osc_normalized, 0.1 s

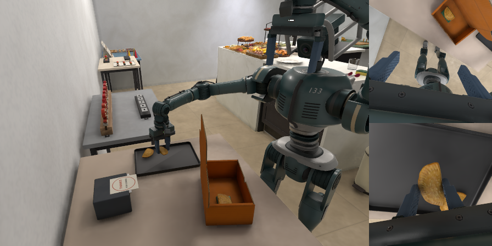R 574 -367 66, 3 -2 -100, 100 -1 3, 43. L 437 125 524, 0 0 -100, 0 -100 0, 110. Base. Camera 1015 470 657, -51 -74 -44, -82 58 -3

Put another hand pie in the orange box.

[-0.128, 0.037, 0.050, 0.001, -0.003, -0.031, 0.24, 0.000, 0.000, 0.000, 0.000, 0.000, 0.000, -1.00, 0.000, 0.000, 0.000]
